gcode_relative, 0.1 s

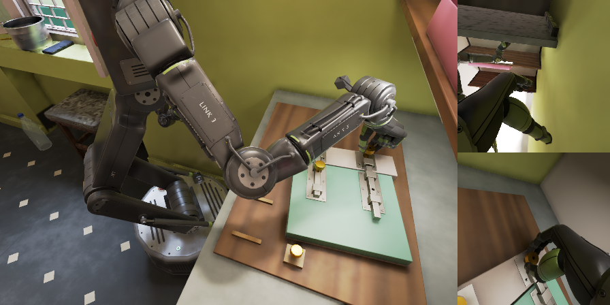R 515 -420 874, -2 0 -100, 100 -4 -2, 18, tips 15 30 124, 23 62 125, 6 65 125, -10 40 58, -21 40 53. L 228 188 798, 62 28 73, -45 89 3, 96, tips 15 12 123, 21 -106 124, 4 -106 125, -13 -107 122, -28 -104 102. Base. Camera -3 -711 1344, 25 65 -72, 92 -38 -3

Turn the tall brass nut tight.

T1 G91 G1 X0.6 Y0.1 Z-0.1 A0.1 B-0.1 C-10.9 S3.6
T1 M100 (thumb) -0.4 -2.1 0.6
T1 M100 (index) 0.5 1.6 0.6
T1 M100 (middle) -0.2 1.8 0.5
